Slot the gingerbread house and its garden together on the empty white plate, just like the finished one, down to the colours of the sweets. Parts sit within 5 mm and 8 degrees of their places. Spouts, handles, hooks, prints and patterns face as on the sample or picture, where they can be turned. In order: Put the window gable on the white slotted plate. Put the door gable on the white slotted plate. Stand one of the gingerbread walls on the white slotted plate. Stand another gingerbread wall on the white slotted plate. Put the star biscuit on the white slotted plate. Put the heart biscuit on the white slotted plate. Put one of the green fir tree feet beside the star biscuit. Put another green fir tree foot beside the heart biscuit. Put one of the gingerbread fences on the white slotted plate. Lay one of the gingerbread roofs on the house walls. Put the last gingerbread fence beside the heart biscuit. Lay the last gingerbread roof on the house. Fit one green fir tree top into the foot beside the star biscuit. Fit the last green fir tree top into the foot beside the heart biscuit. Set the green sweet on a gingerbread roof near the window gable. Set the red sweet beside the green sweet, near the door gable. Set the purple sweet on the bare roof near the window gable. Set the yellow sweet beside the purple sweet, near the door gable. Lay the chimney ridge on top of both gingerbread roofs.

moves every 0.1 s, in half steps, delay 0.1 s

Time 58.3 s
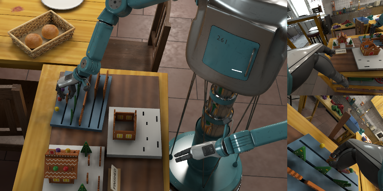C547 R446884602500600501400500510013t515533624i521561626m504561626e499785644 L573841502480587546592500539096t515512623i521394624m504394625e672787512

hold
Rt500506500i500494500m500494500
hold
Ri500493500m500494500
Rt500505500i500493499m500494499
Rt501504499i500496499m500498499
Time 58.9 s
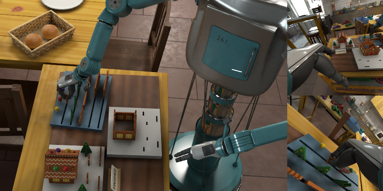C547 R446884602500600501400500510004t515537625i521555626m504556626e499785644 L573841502480587546592500539096t515512623i521394624m504394625e672787512

Rt501508497i499496498m500498498
R502492500t502513495i499494497m500497498
R502474500t501512496
R504448498t501510496
R510424495
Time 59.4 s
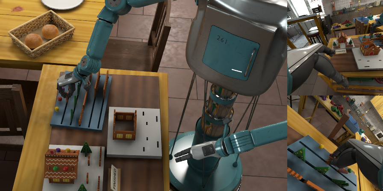C547 R446880602500600501400500510001t515539624i521555626m504555626e498784645 L573841502480587546592500539096t515512623i521394624m504394625e672787512

R525412486
R546412474
R565422464
R579436459500498500500
R588450454e495488492
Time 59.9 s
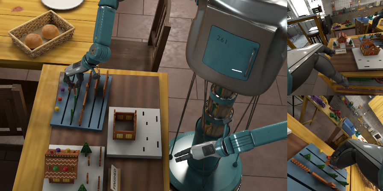C547 R457859596499600501400499509001t515538624i521555626m504555626e495772654 L573841502480587546592500539096t515512623i521394624m504394625e672787512

R592460450500496500500
R594468448500496500500
R596474448500496500500
R598476446500496500500
R600480447502494500500e503528440
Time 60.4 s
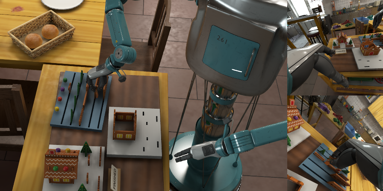C547 R485848581498600500400498506001t515538624i521555626m504555626e495775646 L573841502480587546592500539096t515512623i521394624m504394625e672787512

R600486447502494500500e506530431
R598494447500496500500e514538425
R598502447500496500500e521544422
R600512449500494500500e531546417
R598524451
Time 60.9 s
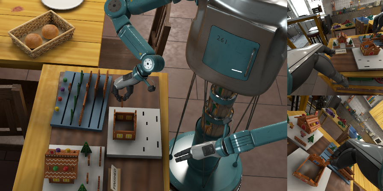C547 R509847568498600500400498501001t515538624i521555626m504555626e497783631 L573841502480587546592500539096t515512623i521394624m504394625e672787511

R594538454500496500500
R585556459
R573574466
R556584473500500500500e555544459
R539590483e546536472
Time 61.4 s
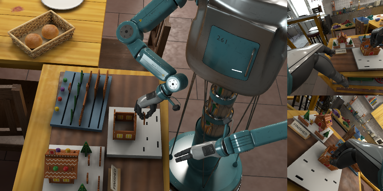C547 R532861557497600501400497499001t515538624i521555626m504555626e511797612 L573841502480587546592500539096t515512623i521394624m504394625e672787511

R523580490
R510560495
R502536500
R500516500
hold
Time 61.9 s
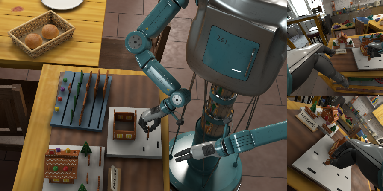C547 R536877555497600501400497499001t515538624i521555626m504555626e520805608 L573841502480587546592500539096t515512623i521394624m504394625e672787511

hold
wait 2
R500506500500498502500
R500514498500496504500
R500514498
R500510498
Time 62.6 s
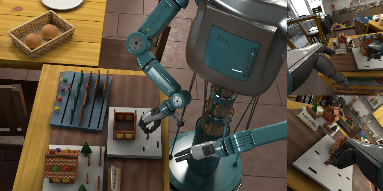C547 R536879555496600501400496497001t515538624i521555626m504555626e521805607 L573841502480587546592500539096t515512623i521394624m504394625e672787511

R500510500500500502500
R500512502
hold
Rt500509497i499493497m501496498
hold
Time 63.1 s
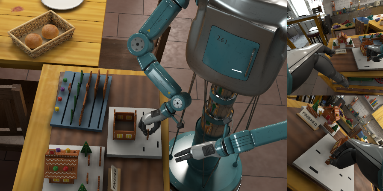C547 R536881555495600501400495497001t515538624i521555626m504555626e522806607 L573841502480587546592500539096t515512623i521394624m504394625e672787511

hold
hold
R500506500
R500512500
R500514500502500500500
R500512500
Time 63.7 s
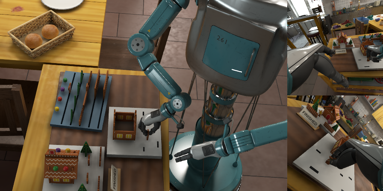C547 R536883555495600501400495497001t514538624i520554625m504555625e523807607 L573841502480587546592500539096t515512623i521394624m504394625e672787511

R500508500
hold
hold
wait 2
Rt500505499i500497499m500498499
Rt501500500i500499500m500499500
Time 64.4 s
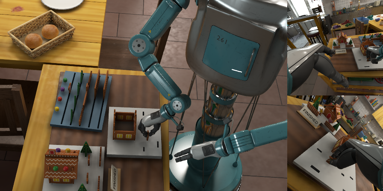C547 R536884555495600502400495497002t514538624i520555625m504555625e524807607 L573841502480587546592500539096t515512623i521394624m504394625e672787511

Rt500499500i500501500m500501500
R500500500t500499500i500502500m500502500
Rt500498500i500502500m500503500
Rt500497500i500503500m500503500
Ri500504500m500504500
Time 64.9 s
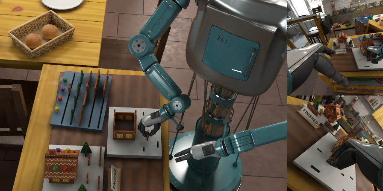C547 R536884555495600502400495497007t514536624i521557626m504558626e524807607 L573841502480587546592500539096t515512623i521394624m504394625e672787511

hold
hold
Rt501499500
R500490500
R500474500
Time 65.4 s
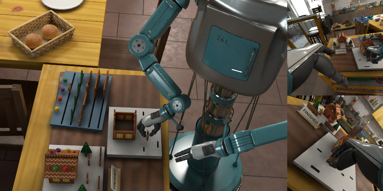C547 R536884555495600502400495497013t515533624i521561626m504561626e524807607 L573841502480587546592500539096t515512623i521394624m504394625e672787511

R496452502e478480498
R491430507e466470503
R477416516e455464516
R460414527500502500500e446460531
R441426541e440456545
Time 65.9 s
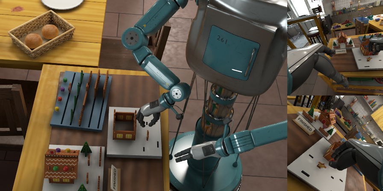C547 R533867558495600501400495497013t515533624i521561626m504561626e516801609 L573841502480587546592500539096t515512623i521394624m504394625e672787512

R428444550
R419464557500504500500
R413480560500506498500
R411496562e461452582
R411504562500504498500e469452579
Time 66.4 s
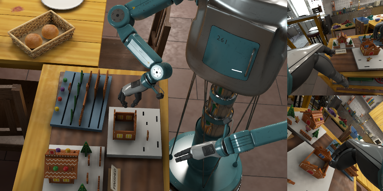C547 R512856572496600501400496500013t515533624i521561626m504561626e501790627 L573841502480587546592500539096t515512623i521394624m504394625e672787511

R411508562500506498500e477456578
R411514564500506498500e484458574
R411516562500504498500
R413518562500504498500
R413520562498504498500
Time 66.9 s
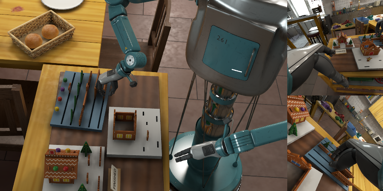C547 R486860591498600501400498505013t515533624i521561626m504561626e496776650 L573841502480587546592500539096t515512623i521394624m504394625e672787511

R411520562498504498500
R411520562500506498500
R413520562
R415524563500504500500
R415526561
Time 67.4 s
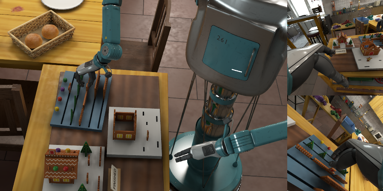C547 R464865606500600501400500509013t515533624i521561626m504561626e496771659 L573841502480587546592500539096t515512623i521394624m504394625e672787512

R423534557
R436542548
R457546532
R477542516e500522478
R491530507
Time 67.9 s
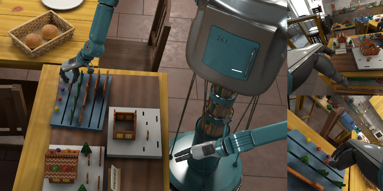C547 R448876618500600501400500510013t515533624i521561626m504561626e497773659 L573841502480587546592500539096t515512623i521394624m504394625e672787511

R496514500
hold
hold
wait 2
R500514500500502498500
R500526500
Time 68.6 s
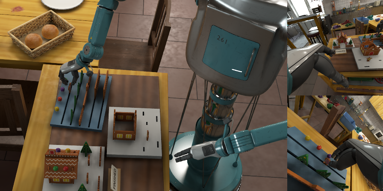C547 R447878618500600500400500509013t515533624i521561626m504561626e497775656 L573841502480587546592500539096t515512623i521394624m504394625e672787512

R500530500
R500526500
R502516500
hold
hold
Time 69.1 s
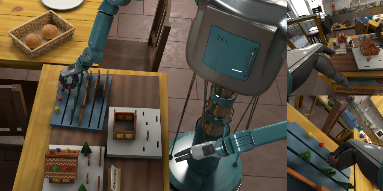C547 R447885618501600500401501510013t515533624i521561626m504561626e498780653 L573841502480587546592500539096t515512623i521394624m504394625e672787512

Rt500503500i501497500m500497500
Rt500505500i501494500m500494500
Ri500494500
Rt500504500i500494500m500494500
Rt500499500i500494500m500494500
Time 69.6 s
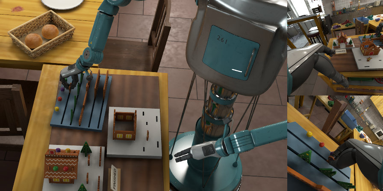C547 R447885618501600500401500510004t515536624i521556626m504556626e498780653 L573841502480587546592500539096t515512623i521394624m504394625e672787512

Rt500503499i500497499m500499499
Rt501509497i499496497m500499498
Rt501513496i499495497m500498498
R500500500t501511496m500497498
Rt501510497i499493497m500496498
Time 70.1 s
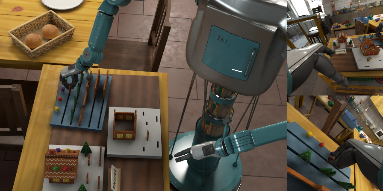C547 R447885618501600500401500510002t515538624i521554625m504555626e498780653 L573841502480587546592500539096t515512623i521394624m504394625e672787512

R500496500
R500484500
R500466498
R506442496
R517424492
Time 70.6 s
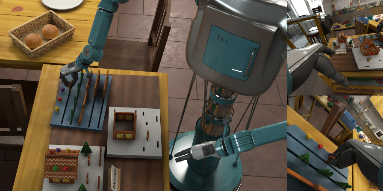C547 R447880618500600500401500510002t515538624i521554625m504555625e497777655 L573841502480587546592500539096t515512623i521394624m504394625e672787512

R535420485
R552422475
R570432468500500500500
R579444461500498500500
R585458459500496500500
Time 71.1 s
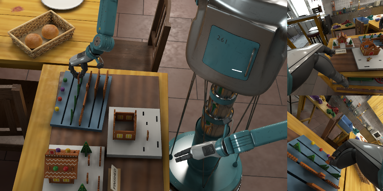C547 R460859612500600500401500510002t515538624i521554625m504555625e497765664 L573841502480587546592500539096t515512623i521394624m504394625e672787512

R589468458500496500500
R593476456500496500500
R593482456500496500500
R593490456500494500500e495532460
R595496456502494500500e494536448
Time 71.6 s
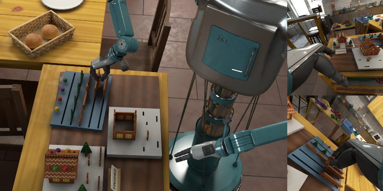C547 R485852600499600500400499506002t515538624i521554625m504555625e496767662 L573841502480587546592500539096t515512623i521394624m504394625e672787512

R594500454
R594504454500496500500
R595512456500494500500
R595518458500494502500
R591528456500496502500e525566420
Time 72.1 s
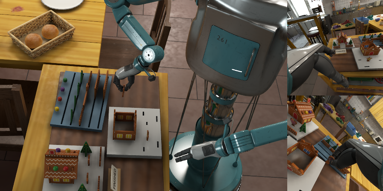C547 R510853588498600500400498501002t515538624i521554625m504555625e496780646 L573841502480587546592500539096t515512623i521394624m504394625e672787512

R589536458500496500500e535564419
R583548461e542562428
R573560466
R556570473
R537572483
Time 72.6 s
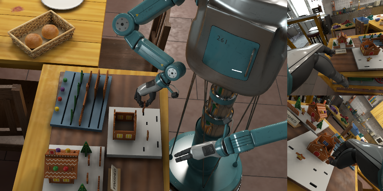C547 R532866578497600500400497499002t515538624i521554625m504555625e506797626 L573841502480587546592500539096t515512623i521394624m504394625e672787511

R519560492
R508544497
R502524500
Rt500510497i500493498
hold
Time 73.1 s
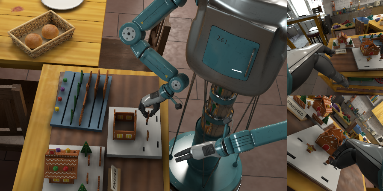C547 R536878576497600500400497499002t515538624i521554625m504555625e514805623 L573841502480587546592500539096t515512623i521394624m504394625e672787511

hold
hold
R498508498502502496500
R498516498503506492500
R498514500
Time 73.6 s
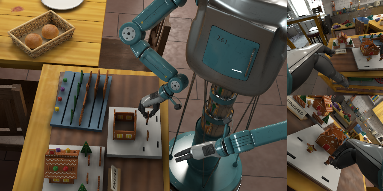C547 R536879576500600501400500500002t515538624i521554626m504555625e514805623 L573841502480587546592500539096t515512623i521394624m504394625e672787511

R500510500502502498500
R500510500e501498494
R500512500
hold
hold
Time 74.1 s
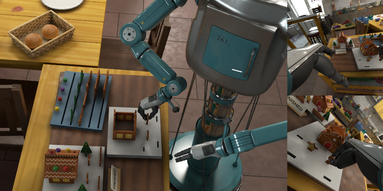C547 R536882576501600502400501502002t515538624i521554626m504555625e514805622 L573841502480587546592500539096t515512623i521394624m504394625e672787512

hold
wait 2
R500506500500500502500
R500510500
R502512500
R500512500
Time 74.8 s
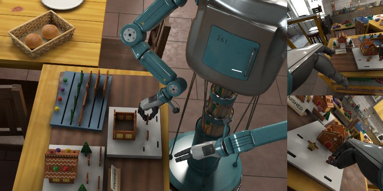C547 R536883576501600502400501502002t515538624i521554626m504555625e515806622 L573841502480587546592500539096t515512623i521394624m504394625e672787512

R500508500
hold
hold
hold
hold
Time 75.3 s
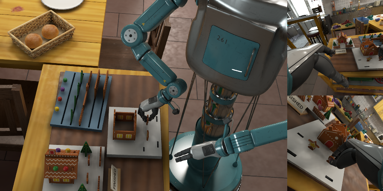C547 R536885576501600502400501502002t515538624i521554626m504555625e516807622 L573841502480587546592500539096t515512623i521394624m504394625e672787512

Rt500505499i500497499m500498500
Rt501500500i500499500m500499500
Rt500499500i500501500m500501500
Rt500499500i500502500m500502500
Rt500498500i500503500m500503500
Rt500497500i500503500m500503500
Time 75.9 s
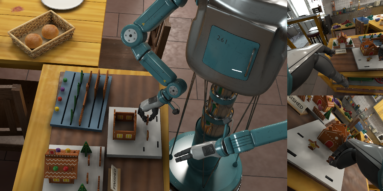C547 R536885576501600502400501502005t515536625i521556626m504556626e516807622 L573841502480587546592500539096t515512623i521394624m504394625e672787512

Rt500497500i500505500m500504500
hold
hold
hold
R500492500
